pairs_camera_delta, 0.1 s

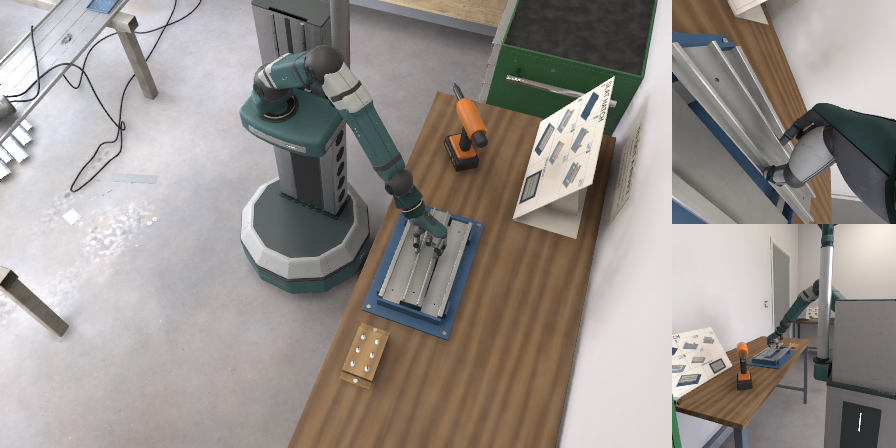R 260 80 1656, -8 81 58, 93 27 -24, 25, tips 16 17 124, 16 70 125, 7 45 63. Base. Camera 1542, -3 -53 -85

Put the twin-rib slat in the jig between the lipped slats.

position x=+0 y=+1 z=+3 rotation rx=-0.1 ry=+0.0 rz=+0.1 grip=-15 thumb thumb_x=+2 thumb_y=+24 thumb_z=-6 index index_x=+2 index_y=-22 index_z=-6 middle middle_x=+0 middle_y=+0 middle_z=+0
